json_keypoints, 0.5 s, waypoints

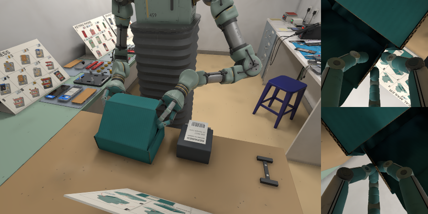R 507 -108 115, 92 23 -33, 21 42 88, 0, tips 0 -5 145, 9 5 147, -6 2 145. L 517 102 113, 88 -34 -33, -16 44 -88, 26, tips 0 21 147, 18 -10 147, -18 -10 147. Base. Camera 969 281 555, -75 -27 -61, -31 95 -4
{"right": {"points": [396.5, -134.8, 154.5, 504.6, -112.0, 106.6, 508.8, -103.6, 124.3], "thumb": [0.0, -5.2, 145.0], "index": [9.2, 5.4, 147.2], "middle": [-6.1, 1.7, 145.2]}, "left": {"points": [411.1, 143.1, 153.1, 513.0, 112.2, 93.2, 520.3, 91.9, 133.5], "thumb": [0.0, 21.3, 147.1], "index": [17.9, -10.4, 146.6], "middle": [-17.8, -10.1, 147.0]}, "base": [0.0, 0.0, 0.000]}

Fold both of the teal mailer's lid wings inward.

{"right": {"points": [397.0, -134.5, 153.9, 500.5, -118.3, 88.4, 512.7, -93.6, 139.8], "thumb": [0.0, 21.0, 125.5], "index": [-25.9, -15.4, 113.1], "middle": [26.8, -15.3, 113.7]}, "left": {"points": [365.4, 172.0, 170.4, 467.3, 141.0, 110.8, 474.6, 121.3, 150.4], "thumb": [0.0, 20.4, 146.7], "index": [17.5, -10.4, 146.5], "middle": [-17.4, -9.9, 146.9]}, "base": [-0.5, 0.0, 0.000]}
